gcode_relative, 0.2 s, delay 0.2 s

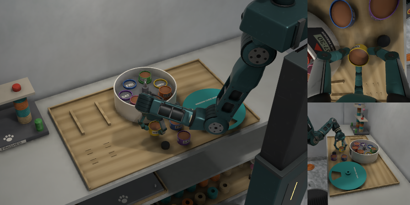R 403 142 66, 9 -13 -99, -46 87 -15, 50, tips 0 -33 152, 29 17 152, -28 16 152. Base. Camera -566 960 1333, 57 -48 -67, -64 -77 0

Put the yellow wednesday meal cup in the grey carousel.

G91 G1 X23.8 Y-18.4 Z29.9 A-0.4 B0.7 C3.4 S34.8
